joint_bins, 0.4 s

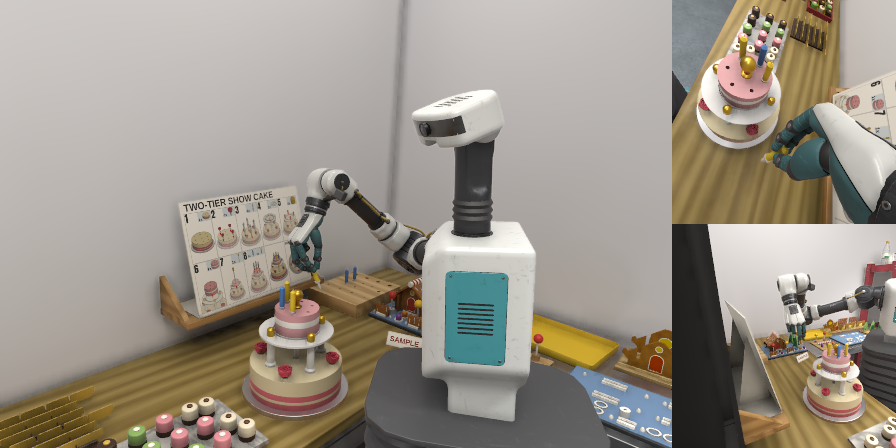R joints 37 64 118 98 -110 -2, 392 -365 261, -29 -6 -95, 67 70 -25, 1, tips 15 40 124, 24 53 125, 6 58 125, -10 43 56, -22 42 51. Torso joints 305. Base. Camera 69 837 691, 21 -95 -25, -97 -23 4

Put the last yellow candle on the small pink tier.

140 117 149 151 132 111 0 128 128 128 128 128 128 128 128 128 128 128 128 128 128 128 128 128 128 128
